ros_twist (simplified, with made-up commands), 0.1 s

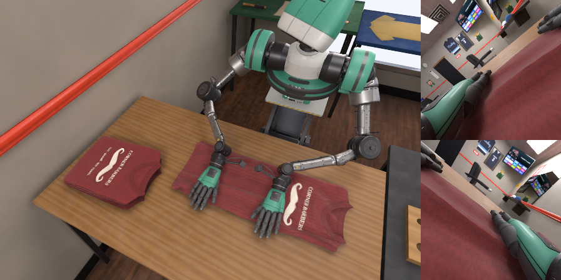R 642 -181 759, 43 0 -90, 90 1 43, 30, tips 55 104 75, 27 143 96, 5 154 102, -17 145 98, -40 122 85. L 635 60 760, 43 1 -90, -90 -1 -43, 30, tips 56 -104 75, 27 -144 97, 4 -154 102, -18 -145 97, -40 -123 85. Base. Camera 1127 102 1746, -59 -32 -74, -45 89 -3

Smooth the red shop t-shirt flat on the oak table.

right_twist: {linear: {x: -0.004, y: 0.001, z: -0.010}, angular: {x: 0.00, y: 0.00, z: 0.00}}
right_gripper: {position: 0.030}
right_thumb: {thumb_x: 0.000, thumb_y: 0.000, thumb_z: 0.000}
right_index: {index_x: 0.000, index_y: 0.000, index_z: 0.000}
right_middle: {middle_x: 0.000, middle_y: 0.000, middle_z: 0.000}
right_ring: {ring_x: 0.000, ring_y: 0.000, ring_z: 0.000}
right_little: {little_x: 0.000, little_y: 0.000, little_z: 0.000}
left_twist: {linear: {x: -0.004, y: 0.000, z: -0.006}, angular: {x: 0.00, y: 0.00, z: 0.00}}
left_gripper: {position: 0.030}
left_thumb: {thumb_x: 0.000, thumb_y: 0.000, thumb_z: 0.000}
left_index: {index_x: 0.000, index_y: 0.000, index_z: 0.000}
left_middle: {middle_x: 0.000, middle_y: 0.000, middle_z: 0.000}
left_ring: {ring_x: 0.000, ring_y: 0.000, ring_z: 0.000}
left_little: {little_x: 0.000, little_y: 0.000, little_z: 0.000}
cmd_vel: {linear: {x: 0.000, y: 0.000}, angular: {z: 0.00}}
